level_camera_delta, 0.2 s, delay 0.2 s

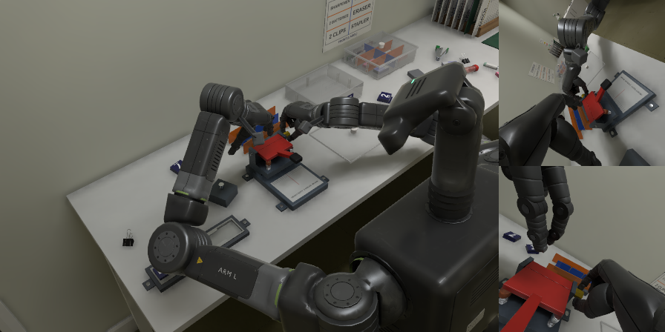R 68 785 959, -30 93 20, -55 -34 77, 6, tips 15 31 125, 15 62 126, 7 43 74, -10 40 66, -21 39 60. L -30 702 836, -20 95 24, -76 0 -65, 96, tips 15 12 123, 24 -105 124, 6 -106 125, -10 -40 66, -22 -39 60. Base. Camera 869, -3 69 73, 100 5 0

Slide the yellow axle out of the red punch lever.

R500500500500500500494t501512496i501491497m500500497r500500497l501500497 L500500500t500500500i500500500m500500500r500500500l500500500 B500500500
